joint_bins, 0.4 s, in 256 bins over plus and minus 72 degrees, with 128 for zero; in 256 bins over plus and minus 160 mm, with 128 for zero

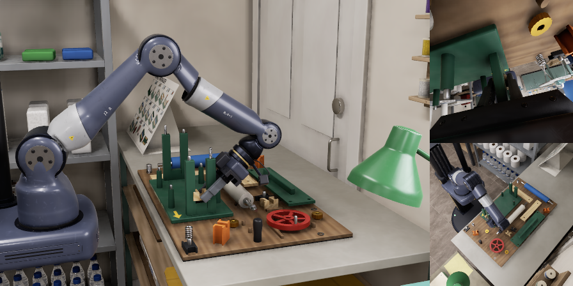R joints 6 56 66 -5 105 -5, 444 -59 956, -75 1 -67, -1 -100 0, 26. Torso joints 531. Base. Camera 111 -1284 1415, 28 93 -25, 96 -29 -1

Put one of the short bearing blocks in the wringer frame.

128 129 128 128 127 128 58 128 128 128 128
